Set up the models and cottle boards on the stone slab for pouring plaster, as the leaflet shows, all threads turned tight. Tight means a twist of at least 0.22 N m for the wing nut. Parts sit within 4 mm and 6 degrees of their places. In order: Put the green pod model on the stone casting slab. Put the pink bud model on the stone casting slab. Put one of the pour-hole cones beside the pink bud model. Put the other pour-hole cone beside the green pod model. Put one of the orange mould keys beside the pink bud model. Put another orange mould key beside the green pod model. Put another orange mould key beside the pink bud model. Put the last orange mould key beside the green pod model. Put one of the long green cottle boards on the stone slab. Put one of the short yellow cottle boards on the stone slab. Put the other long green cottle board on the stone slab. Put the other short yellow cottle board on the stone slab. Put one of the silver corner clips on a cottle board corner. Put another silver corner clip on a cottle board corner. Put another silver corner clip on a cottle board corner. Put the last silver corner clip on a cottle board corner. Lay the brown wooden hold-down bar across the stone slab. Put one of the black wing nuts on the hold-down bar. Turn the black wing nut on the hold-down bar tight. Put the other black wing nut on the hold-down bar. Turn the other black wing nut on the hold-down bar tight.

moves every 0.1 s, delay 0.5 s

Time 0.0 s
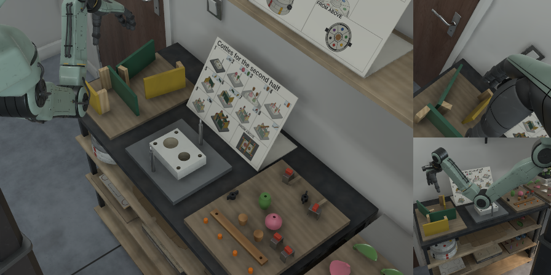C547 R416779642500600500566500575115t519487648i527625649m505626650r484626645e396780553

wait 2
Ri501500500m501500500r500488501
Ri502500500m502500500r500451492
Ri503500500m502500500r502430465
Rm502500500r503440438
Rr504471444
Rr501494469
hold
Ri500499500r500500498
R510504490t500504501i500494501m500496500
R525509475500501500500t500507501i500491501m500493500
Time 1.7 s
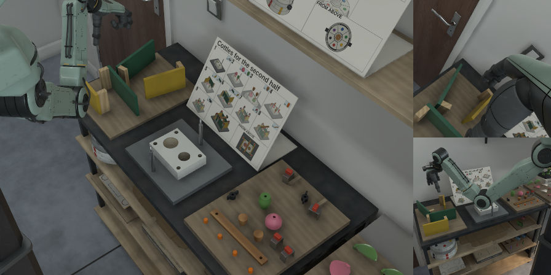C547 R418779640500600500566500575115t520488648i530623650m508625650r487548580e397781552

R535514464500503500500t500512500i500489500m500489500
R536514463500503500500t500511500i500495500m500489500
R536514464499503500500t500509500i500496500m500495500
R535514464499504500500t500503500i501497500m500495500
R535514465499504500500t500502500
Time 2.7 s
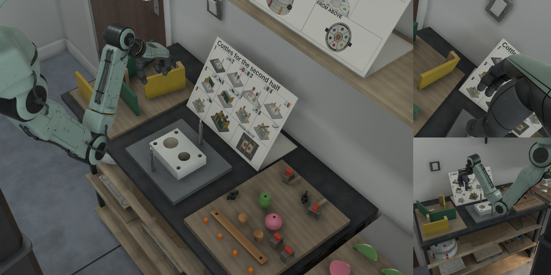C547 R458795600499600500573500568058t520518649i530595650m508595650r487548580e412798522

R535514464500503499500
R535514464500504500500
R536513464500504500500
R536513464499503499500
R535514464499503499500
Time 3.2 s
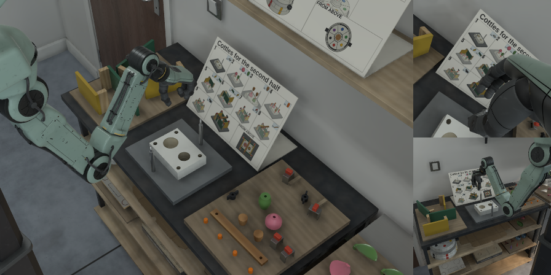C547 R478802580499600500577500563050t519522648i531591650m508591649r486548579e415802509

R535514464500504499500
R535514464500504499500
R535513464500503499500
R536513465500503499500
R536514465499503500500
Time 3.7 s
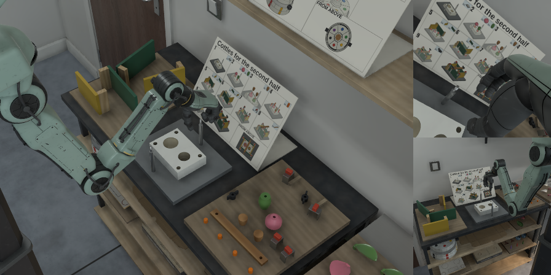C547 R498810560499600500581500559054t519520649i531592650m508593650r487548580e419803500

R535514464499503500500
R535513464500503499500
R535513464500503499500
R535513464500503499500
R534513465499503499500
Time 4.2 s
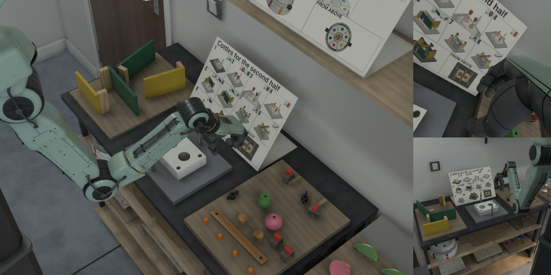C547 R518818540500600501584500554054t519520649i531592650m508593650r487548580e425802494

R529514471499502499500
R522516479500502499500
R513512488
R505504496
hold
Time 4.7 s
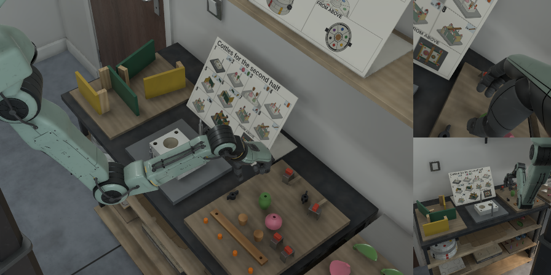C547 R538826520499600501587501549054t519520649i531592650m508593650r487548580e435799489

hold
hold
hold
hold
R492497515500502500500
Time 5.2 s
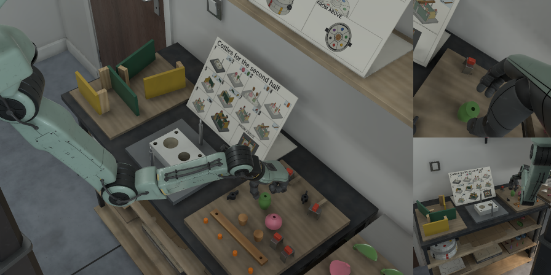C547 R548832509499600501588500547054t519520649i531592650m508593650r487548580e441796485

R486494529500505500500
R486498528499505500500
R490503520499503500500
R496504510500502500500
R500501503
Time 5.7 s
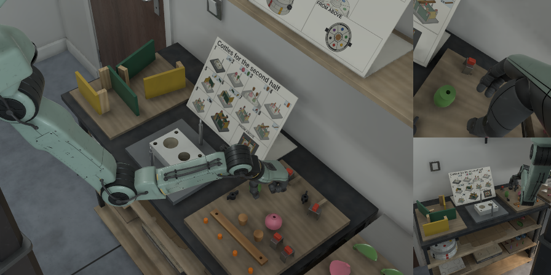C547 R548832510500600500589500546054t519520649i531592650m508593650r487548580e440797486

hold
hold
R497507504
R495515506
R497518504
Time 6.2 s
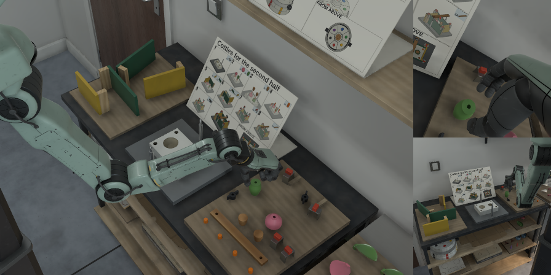C547 R542832521500600500592500540054t519520649i531592650m508593650r487548580e436798490

R499517502
R500513501
R500510500
R500505500
hold
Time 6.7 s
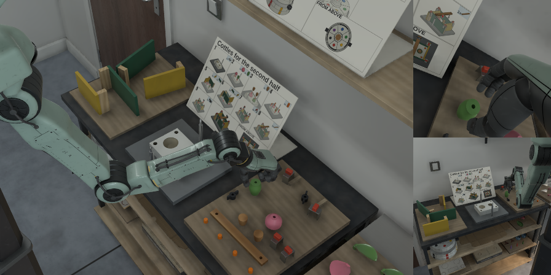C547 R541835523500600500592500540054t519520649i531592650m508593650r487548580e434799490

hold
Rt500505500i500497500m500497500
R500500500t500507500i500495500m500495500
Ri500495500
Rt500505500i500495500m500496500
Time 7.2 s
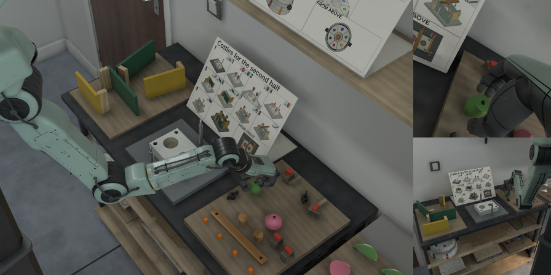C547 R541842523500600500592500540054t519520649i531592650m508593650r487548580e433800490

Rt500504500i500495500m500496500
Rt500504500i500495500m500496500
Rt500505500i500495500m500496500
Rt500500499i500499500m500496500
Rt500499500m500496501
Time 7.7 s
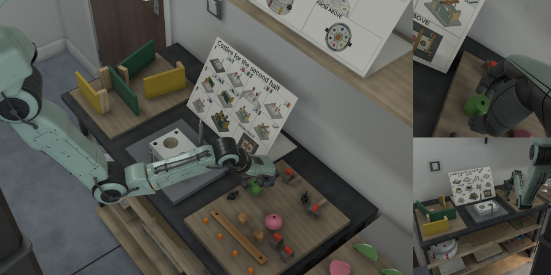C547 R541842523500600500592500540043t519526649i531587650m508589650r487548580e433800490

Rm500496500
Rm500495500
Rt500502500i500499500m500499500
Rt501506499i500497500m500499500r500500499
Rt501507498i500497499m500499499r500500496
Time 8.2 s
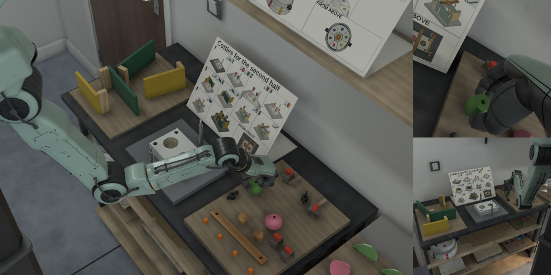C547 R541842523500600500592500540035t519528649i531583650m508582650r487548580e433800490

Rm500498499
Rt500507499i499497499m500497499r500500496
Rt500507499i499496499r500500497
Rr500500497
Rr500500497
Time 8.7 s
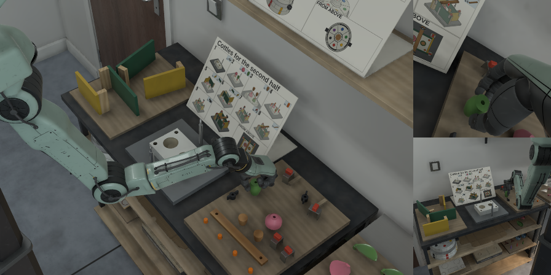C547 R541842523500600500592500540034t519528649i531582650m508580650r487548579e433800490

R500497500r500501497
R500493500
R498484500500499500500m500496499r500501497
R495473501
R485470503500499500500t500507499r500501498
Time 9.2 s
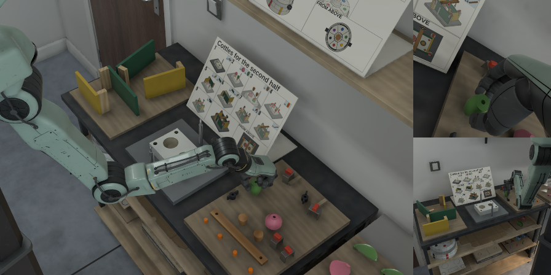C547 R541842523500600500592500540033t520529649i530583650m508580650r487548573e433800490

R468475507500498500500t500509498m500496498r500502498
R455485510500497501500t500510498i500495499
R450494511500496501500
R450499512500496501500
R450501513500497501500
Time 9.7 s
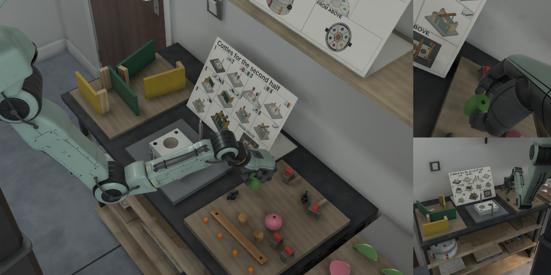C547 R540833523500600500591500541033t520529649i530582650m508580650r487550569e433799490

R451501517500496501500
R453501521500496501500
R456501526500497501500
R460501532500497502500
R465501535500497502500
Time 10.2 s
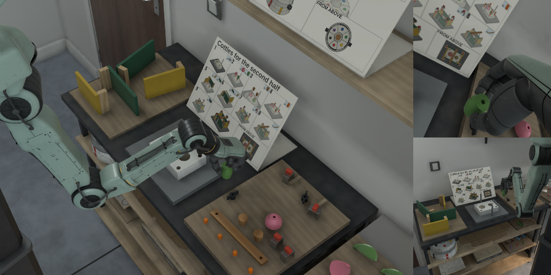C547 R515827529501600500589499546032t519530648i531582650m508580650r487552568e417805489

R472501534500497501500
R480504528
R488508518501498501500
R493509509
R497505503501500500500
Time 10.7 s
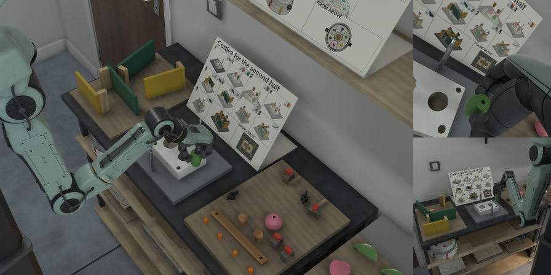C547 R490827543500600499586500552032t519530648i531582650m508580650r487552568e400808487

hold
hold
R500503499
R500506498
R500508499
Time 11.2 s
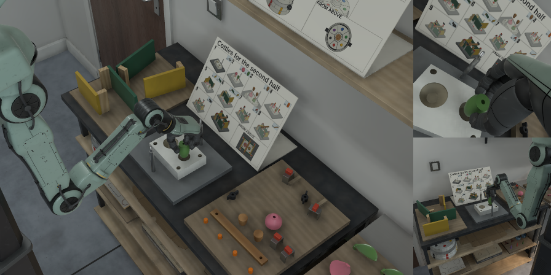C547 R482830554500600500584501554032t519530648i531582650m508580650r487552568e397808487

R501509500
R500512500
R500513500
R500510500
R500508499
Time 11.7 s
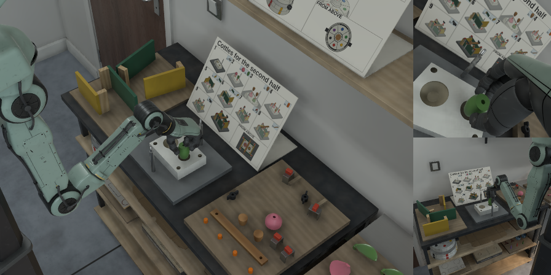C547 R482832554500600500584500554032t519530648i531582650m508580650r487552568e396808486

hold
hold
hold
Rt501507499i499496499m500497499
Rt500502500i500499500m500499500
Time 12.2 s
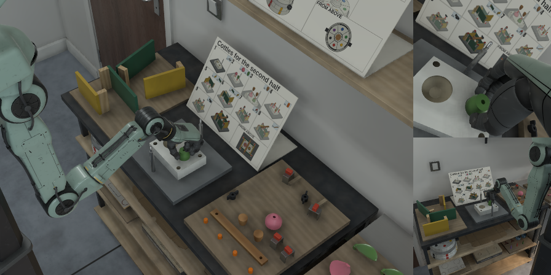C547 R482838554500600500584500554032t519530648i531582650m508580650r487552568e395809484

Rt500499500i500501500m500501500
hold
Rt500499500i500501500m500501500
Ri500501500m500501500
Rt500497500i500503500m500503500
Rt500494500i500507500m500509500r500499503
Ri500506500r500499506
Ri500503500r500499506
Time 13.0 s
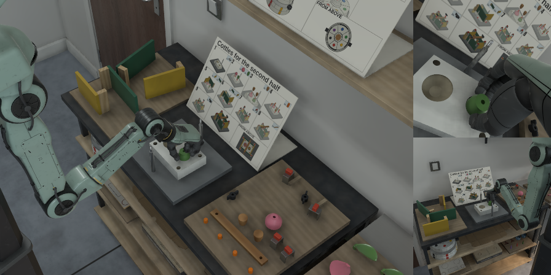C547 R482839554500600500584500554035t519528649i531584650m508581650r487552568e394809484

Rr500499507
Rr500499506
R500498500r500498505
R500489500
R503480497t500499500i500502500m500502500
R515482487500501500500t500495500i500505500m500505500
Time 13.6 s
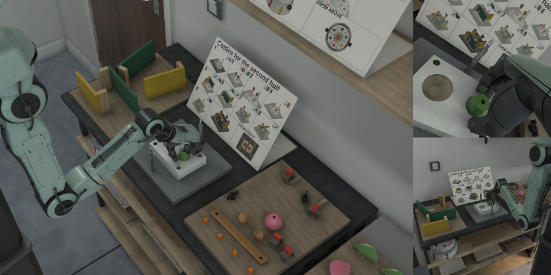C547 R482839554500600500584500554049t519522649i531590650m508590650r487550573e394809484

R528489476500503501500t500492500i499508500m500508500
R536496469500503501500
R538499467500503500500i500504500
R538500467499504500500
R538499467499505499500
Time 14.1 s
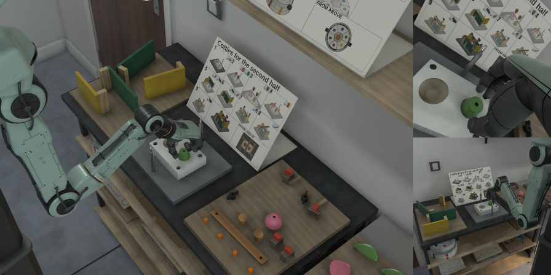C547 R483833552500600500584500554050t519521649i531591650m508591650r487548579e395808485

R538499466499505499500
R538500466500505499500
R538500466500505499500
R538499466499504499500
R538499467499504500500
